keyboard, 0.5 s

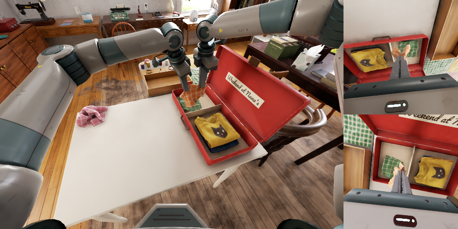R 155 395 561, 9 99 10, 36 6 -93, 3. L 70 396 530, 28 95 17, -37 -6 93, 2. Base. Head 0 48. Camera 586, 0 75 67, 100 0 0

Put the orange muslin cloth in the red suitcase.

R> d27 f21 w4 i1 e2 x3 L> d26 f22 w6 i1 e1 x2
